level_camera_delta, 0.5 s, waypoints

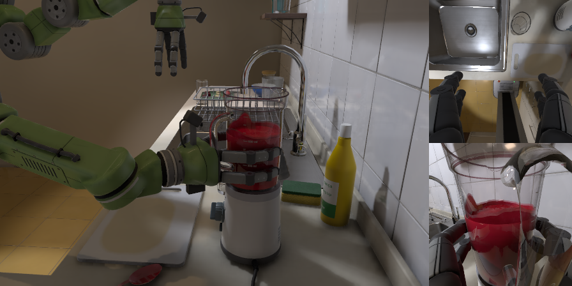R 74 219 586, 89 0 45, 45 0 -89, 91, tips 18 -53 147, 18 54 148, -18 53 148, -18 -50 148. L -110 104 911, 0 100 0, -9 0 -100, 126, tips 18 74 147, 18 -74 147, -18 -74 147, -18 74 147. Camera 419, 0 33 95, 100 0 0

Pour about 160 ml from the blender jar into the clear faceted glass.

R496476504500500500485t500516500i500469498m500470498r500526498 L501500500500500500500
